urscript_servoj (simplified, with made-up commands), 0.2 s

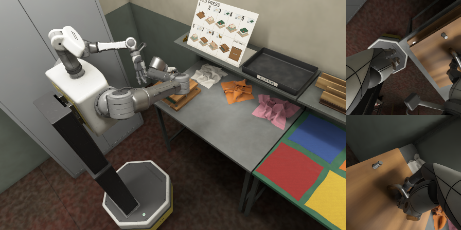R joints 68 12 -89 81 35 -79 75, 638 83 903, -5 -31 -95, 97 23 -12, 0, tips 18 47 132, 27 58 135, 6 53 133, -11 56 129. L joints 37 62 -49 93 -73 74 -61, 513 181 1016, -10 -95 -30, 23 -31 92, 19, tips 30 -105 101, 28 -152 108, 6 -128 133, -19 -156 105. Torso joints 851. Base. Camera -156 -923 2050, 38 53 -76, 70 -70 -14
right: servoj([1.1830, 0.2041, -1.5618, 1.4180, 0.6048, -1.3859, 1.3156])
right: rq_move(255)
right: set_thumb([0.018, 0.047, 0.132])
right: set_index([0.027, 0.058, 0.135])
right: set_middle([0.006, 0.053, 0.133])
right: set_ring([-0.011, 0.056, 0.129])
left: servoj([0.6503, 1.0750, -0.8565, 1.6242, -1.2672, 1.2964, -1.0663])
left: rq_move(207)
left: set_thumb([0.030, -0.105, 0.101])
left: set_index([0.028, -0.152, 0.108])
left: set_middle([0.006, -0.128, 0.133])
left: set_ring([-0.019, -0.156, 0.105])
set_torso([0.851])
set_base([0.000, 0.000, 0.0000])

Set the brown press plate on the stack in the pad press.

right: servoj([1.1829, 0.2026, -1.5617, 1.4174, 0.6051, -1.3866, 1.3162])
right: set_thumb([0.018, 0.045, 0.132])
right: set_index([0.027, 0.060, 0.134])
right: set_middle([0.006, 0.055, 0.133])
right: set_ring([-0.011, 0.059, 0.129])
left: set_thumb([0.031, -0.104, 0.101])
left: set_index([0.029, -0.155, 0.104])
left: set_ring([-0.019, -0.157, 0.106])
set_base([0.000, 0.000, -0.0001])
